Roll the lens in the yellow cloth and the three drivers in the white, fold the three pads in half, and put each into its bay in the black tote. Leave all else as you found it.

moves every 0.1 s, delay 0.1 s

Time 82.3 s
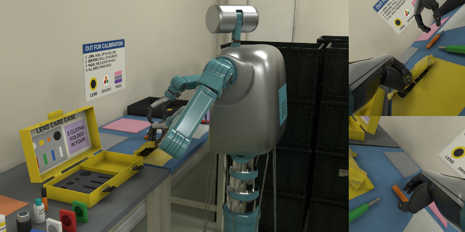C515 R481639740499599486400500505035t515522624i521572625m504572625e561591794 L481647683474595517580531448000t515454621i522444625m504446624e503615589

L501504500501498501500
L501506500501497502500
L501506500501496503500
L501507499502495503500
L501507499502496502500
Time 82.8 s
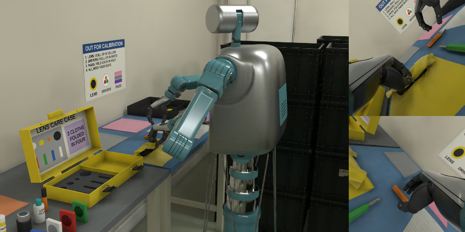C515 R481639740499599486400500505035t515522624i521572625m504572625e561591794 L482649683470594517581535453000t515454621i522444625m504446624e506617590

L501507500501497502500
L500507500500497501500
hold
hold
hold
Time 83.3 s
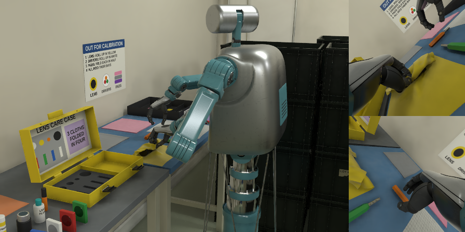C515 R481639740499599486400500505035t515522624i521572625m504572625e561591794 L482651683466593517582538458000t515454621i522444625m504446624e509620591

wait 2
L500504499t503484492i498516493m501507497
L501504499499499499500t502495498i498508497m501502499
L501503499499499498500t501507502i498500499m500497500
L502503499499499497500t500512503i498497500m500495501e497499501
L502502499499499497500t501517503i499493500m500491501
L502502499498499497500t500510502i500495501m500493501
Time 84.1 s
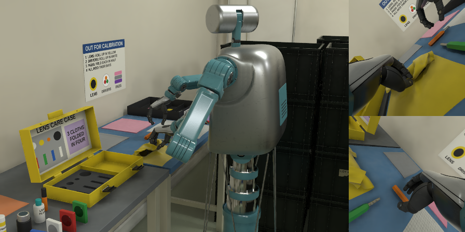C515 R481639740499599486400500505035t515522624i521572625m504572625e561591794 L483651683468593516584536459004t515462623i521443625m504443624e509620592

L501502499498499497500t500508501i500493501m500490501
L500501499499499496500t500502500i500497500
L499500500498499496500t500505500i500495500m500489501
L498498501498499495500t500502500i500498500m500493501
L497496501497498494500t500505500i500495500m500491501
